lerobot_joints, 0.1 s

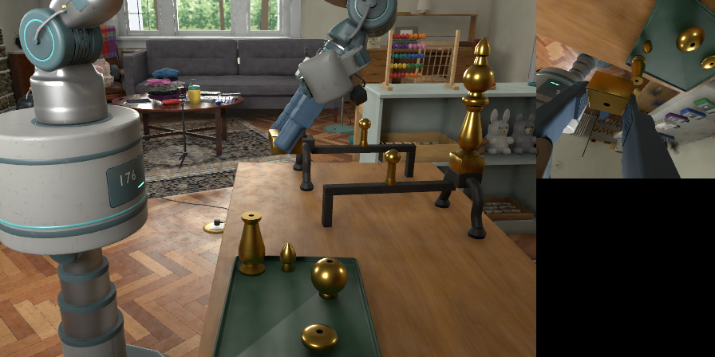R joints 8 48 76 -17 85 155, 564 -144 226, -50 -22 -84, 40 -92 1, 53. Torso joints 247. Base. Camera 765 -894 439, -28 90 -34, 96 29 0
{"j1.pos": 7.6, "j2.pos": 48.0, "j3.pos": 76.3, "j4.pos": -16.8, "j5.pos": 84.8, "j6.pos": 155.0, "grip.pos": 58, "t1.pos": 247.2, "forward.pos": 0.0, "left.pos": 0.0, "turn_left.pos": 0.0}

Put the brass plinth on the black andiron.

{"j1.pos": 1.7, "j2.pos": 43.1, "j3.pos": 81.6, "j4.pos": -19.3, "j5.pos": 83.1, "j6.pos": 150.5, "grip.pos": 48, "t1.pos": 247.3, "forward.pos": 0.0, "left.pos": 0.0, "turn_left.pos": 0.0}
